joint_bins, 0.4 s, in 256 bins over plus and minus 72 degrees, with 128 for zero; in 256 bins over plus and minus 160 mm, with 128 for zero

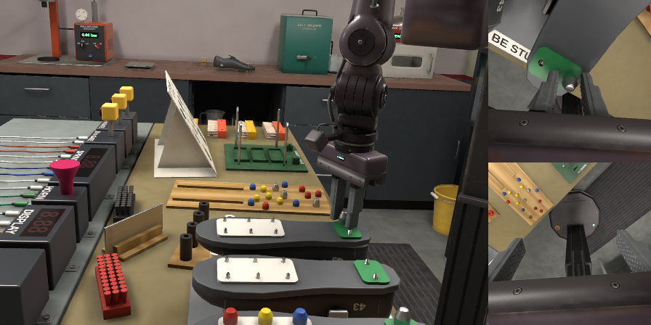R joints 148 11 -101 98 -84 55 174, 376 23 589, 0 0 -100, 0 -100 0, 110. L joints 12 121 -104 114 1 5 150, 41 561 153, 0 0 -100, 92 -39 0, 27. Torso joints 938. Base. Camera -238 1269 487, 54 -78 -32, -81 -58 5

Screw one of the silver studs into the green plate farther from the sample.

128 128 128 128 128 128 128 255 128 128 128 128 128 128 128 0 128 128 128 128
